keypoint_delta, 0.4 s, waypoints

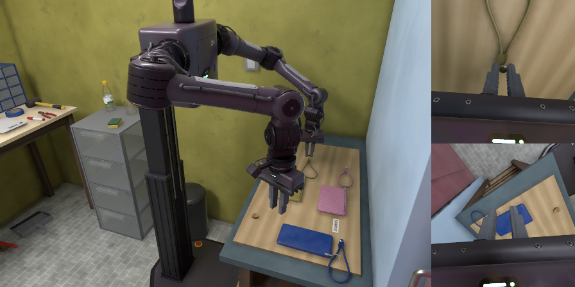R 140 523 626, 0 100 0, -63 0 78, 20. L 409 734 1248, 0 100 -1, -98 0 21, 12. Base. Camera 1650, -2 47 88, 100 4 0

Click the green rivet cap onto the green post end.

R500500500500500500500500500 L505507501512499497489499502
